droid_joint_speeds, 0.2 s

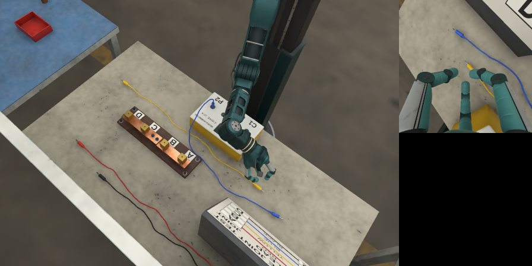R joints -25 16 83 63 -82 93, 423 328 107, 4 45 -89, 32 -85 -42, 24, tips 0 -25 152, 15 9 152, -15 9 152. Torso joints 811. Base. Camera 906 392 1228, -37 -28 -89, -66 75 4

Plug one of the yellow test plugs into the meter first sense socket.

[0.25, -0.13, -0.26, 0.38, 0.27, -0.01, 0.84, 0.000, 0.000, 0.000, 0.000, 0.000, 0.000, 0.000, 0.000, 0.000, 0.000, 0.000, 0.000, 0.00]
